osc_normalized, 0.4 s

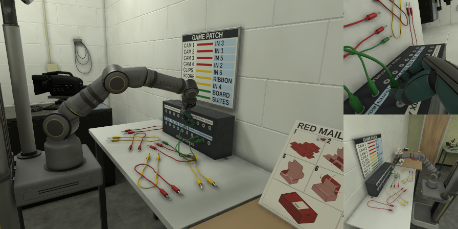R 624 -37 150, 49 -8 -87, -8 99 -14, 2, tips 14 29 104, 14 50 105, 6 38 54. Base. Camera -19 -925 459, 50 83 -24, 86 -51 1

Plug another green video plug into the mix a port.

[0.077, -0.031, 0.010, 0.000, 0.000, 0.000, 0.99, 0.011, 0.073, -0.064, 0.019, -0.074, -0.070, -0.003, 0.000, -0.007, -0.002, 0.001, 0.001]
